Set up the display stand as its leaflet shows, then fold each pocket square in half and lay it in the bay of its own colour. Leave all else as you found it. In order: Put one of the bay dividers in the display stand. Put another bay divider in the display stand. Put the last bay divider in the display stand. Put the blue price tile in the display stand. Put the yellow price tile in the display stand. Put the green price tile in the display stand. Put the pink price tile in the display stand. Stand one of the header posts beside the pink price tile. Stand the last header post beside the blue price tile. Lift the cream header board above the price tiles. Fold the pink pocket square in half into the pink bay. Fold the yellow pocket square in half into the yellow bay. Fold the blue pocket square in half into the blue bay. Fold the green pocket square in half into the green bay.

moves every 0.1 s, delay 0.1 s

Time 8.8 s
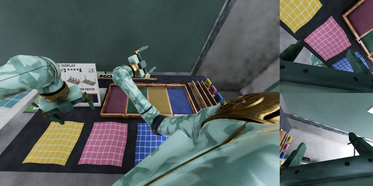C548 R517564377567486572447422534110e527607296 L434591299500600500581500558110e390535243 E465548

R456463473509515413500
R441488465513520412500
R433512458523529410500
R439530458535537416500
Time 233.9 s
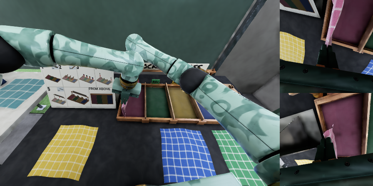C547 R480595363473596501596527496002e546553312 L478595322473596501596527495002e430518294 E492547

R491512514501500510500 L491512514501500509500
R490513511501500509500 L492513511501500508500
R492510507501500506500 L493510507501500506500
R495506504501500504500 L495507504501500504500
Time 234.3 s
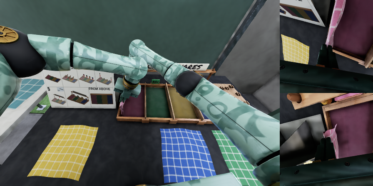C547 R477600369461592502592539496002e542555311 L475600328461592502592539495002e437521295 E492547

R498502501
R499500500500500501500 L500500500500500501500
hold
hold
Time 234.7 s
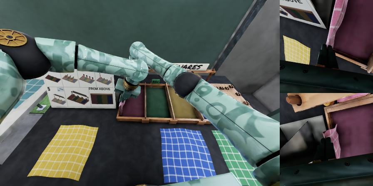C547 R475602370458591502591542496002e541556311 L474602329458591502590542496002e439523296 E492547

hold
hold
hold
L500499499
